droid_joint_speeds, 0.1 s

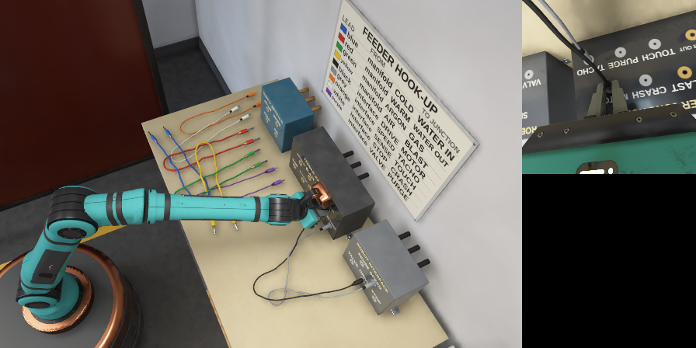R joints 31 25 79 29 30 -38, 945 -474 123, 75 -17 -63, 22 97 0, 12. Camera 373 -826 1352, 34 40 -85, 79 -62 3

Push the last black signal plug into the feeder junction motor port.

[0.00, -0.01, 0.02, -0.01, -0.02, 0.01, 0.76]
